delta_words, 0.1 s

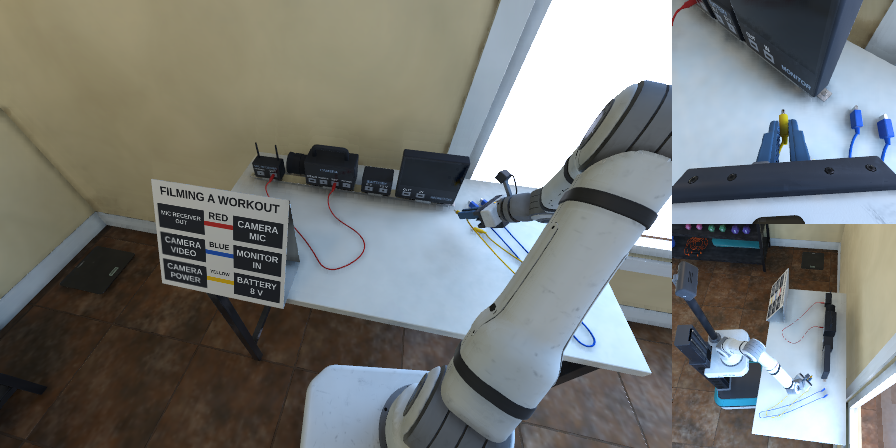R 380 604 574, -43 71 55, 79 1 61, 11. Base. Camera 1520, 0 75 66, 100 0 0

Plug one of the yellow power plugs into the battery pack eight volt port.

R left 39 up 19 away 26 tipnear 3 cw 8 tipright 1 close 11 B500500500
